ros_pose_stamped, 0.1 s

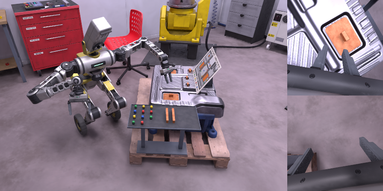R 388 -283 613, 39 -23 -89, -50 -87 0, 110. L 350 517 552, 42 4 -91, 10 -99 1, 34. Base. Camera 1522 -571 1505, -67 47 -57, 58 82 -1
right_pose: {position: {x: 0.3880, y: -0.2826, z: 0.6132}, orientation: {x: 0.940, y: -0.251, z: 0.224, w: 0.061}}
right_gripper: {position: 0.1100}
left_pose: {position: {x: 0.3501, y: 0.5171, z: 0.5521}, orientation: {x: -0.975, y: -0.051, z: -0.217, w: 0.008}}
left_gripper: {position: 0.0339}
base: {forward: 0.0000, left: 0.0000, turn_left: 0.000}

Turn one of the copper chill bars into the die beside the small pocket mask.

left_pose: {position: {x: 0.3898, y: 0.4811, z: 0.5532}, orientation: {x: -0.979, y: 0.000, z: -0.205, w: -0.002}}
